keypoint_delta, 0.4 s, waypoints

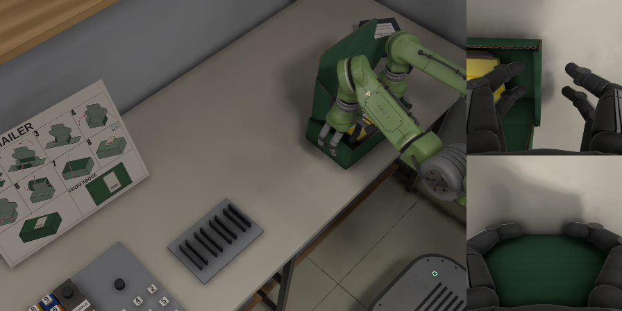R 458 1234 1105, 1 100 0, 69 -1 -72, 48, tips 19 -32 131, 18 32 131, -18 31 132, -18 -34 131. L 285 1138 908, 1 100 1, -75 1 -66, 52, tips 19 34 146, 18 -34 146, -18 -34 146, -18 34 147. Base. Camera 1237, 0 80 60, 100 0 0

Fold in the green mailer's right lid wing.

R504419499503500507500500492t500499501i500501500m500502499r500502500 L500569501494498495501500501t500500500i500500500m500499500r500500500 B500500500
